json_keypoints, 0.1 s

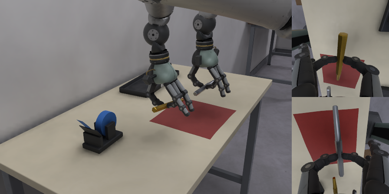R 494 16 115, -7 -1 -100, -98 -16 7, 7, tips 0 -15 129, 23 78 145, 0 11 131, -23 77 145. L 492 235 115, -14 -2 -99, 98 17 -14, 11, tips 0 14 129, 23 -87 141, 0 -14 130, -23 -78 145. Base. Camera -67 877 510, 65 -65 -39, -71 -70 -2
{"right": {"points": [502.9, 16.8, 234.8, 507.5, 17.9, 114.1, 480.5, 13.4, 116.1], "thumb": [0.0, -14.7, 128.9], "index": [23.0, 77.7, 145.4], "middle": [0.0, 10.5, 130.8], "ring": [-23.0, 77.4, 145.1]}, "left": {"points": [508.9, 238.2, 233.4, 506.9, 237.8, 112.4, 477.2, 232.7, 116.8], "thumb": [0.0, 14.3, 129.2], "index": [23.0, -87.4, 141.1], "middle": [0.0, -13.9, 129.9], "ring": [-23.0, -78.0, 145.4]}, "base": [0.0, 0.0, 0.000]}

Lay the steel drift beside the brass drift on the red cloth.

{"right": {"points": [500.7, 20.4, 236.4, 502.0, 20.4, 116.0, 482.4, 17.2, 117.5], "thumb": [0.0, -5.2, 123.4], "index": [23.0, 77.3, 145.6], "middle": [0.0, -3.7, 121.7], "ring": [-23.0, 77.5, 145.0]}, "left": {"points": [506.7, 241.9, 234.5, 500.0, 240.0, 114.3, 480.5, 236.7, 117.1], "thumb": [0.0, 4.8, 123.6], "index": [23.0, -89.0, 140.4], "middle": [0.0, -0.6, 122.3], "ring": [-23.0, -77.9, 145.4]}, "base": [-22.1, 14.8, 0.020]}
